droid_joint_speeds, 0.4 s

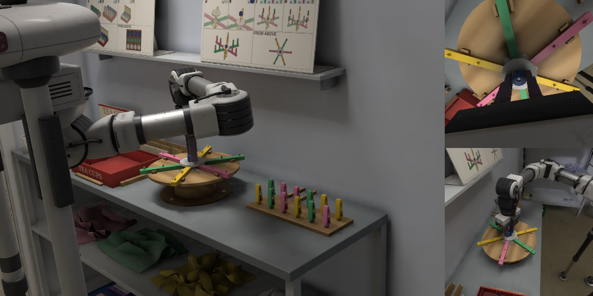R joints 47 95 -85 118 -84 92 101, 661 90 113, 1 0 -100, -50 -86 0, 28. Torso joints 608. Base. Camera -351 -1126 642, 65 70 -31, 71 -70 -7

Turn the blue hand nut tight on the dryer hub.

[0.00, 0.04, -0.06, 0.01, 0.01, -0.07, 2.16, 1.00, 0.013, 0.000, 0.000, 0.000]
